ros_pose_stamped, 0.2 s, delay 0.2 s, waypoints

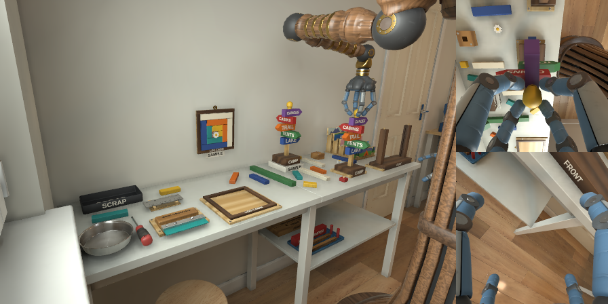R 324 -542 819, 63 9 -77, 12 -99 -1, 195, tips 0 -110 179, 109 0 179, 0 109 179, -109 0 179. L 526 -144 1144, 0 1 -100, -58 -82 -1, 41, tips 0 30 179, 30 0 179, 0 -30 179, -30 0 179. Base. Camera -489 990 1309, 89 -37 -26, -39 -92 1
right_pose: {position: {x: 0.3239, y: -0.5421, z: 0.8188}, orientation: {x: -0.940, y: -0.057, z: -0.337, w: 0.027}}
right_gripper: {position: 0.1954}
right_thumb: {thumb_x: 0.0000, thumb_y: -0.1096, thumb_z: 0.1789}
right_index: {index_x: 0.1094, index_y: 0.0000, index_z: 0.1790}
right_middle: {middle_x: 0.0000, middle_y: 0.1094, middle_z: 0.1790}
right_ring: {ring_x: -0.1094, ring_y: 0.0000, ring_z: 0.1790}
left_pose: {position: {x: 0.5264, y: -0.1443, z: 1.1436}, orientation: {x: -0.953, y: 0.303, z: 0.001, w: 0.004}}
left_gripper: {position: 0.0409}
left_thumb: {thumb_x: 0.0000, thumb_y: 0.0303, thumb_z: 0.1786}
left_index: {index_x: 0.0304, index_y: 0.0002, index_z: 0.1786}
left_middle: {middle_x: 0.0001, middle_y: -0.0302, middle_z: 0.1789}
left_ring: {ring_x: -0.0303, ring_y: 0.0001, ring_z: 0.1787}
base: {forward: 0.0000, left: 0.0000, turn_left: 0.000}

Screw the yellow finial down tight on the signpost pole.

right_pose: {position: {x: 0.3240, y: -0.5423, z: 0.8187}, orientation: {x: -0.939, y: -0.057, z: -0.337, w: 0.026}}
left_pose: {position: {x: 0.5263, y: -0.1433, z: 1.1441}, orientation: {x: -0.952, y: 0.306, z: 0.002, w: 0.004}}
left_gripper: {position: 0.0329}
left_thumb: {thumb_x: 0.0000, thumb_y: 0.0263, thumb_z: 0.1786}
left_index: {index_x: 0.0254, index_y: 0.0002, index_z: 0.1787}
left_middle: {middle_x: 0.0001, middle_y: -0.0252, middle_z: 0.1789}
left_ring: {ring_x: -0.0253, ring_y: 0.0001, ring_z: 0.1787}
base: {forward: 0.0000, left: 0.0004, turn_left: 0.000}
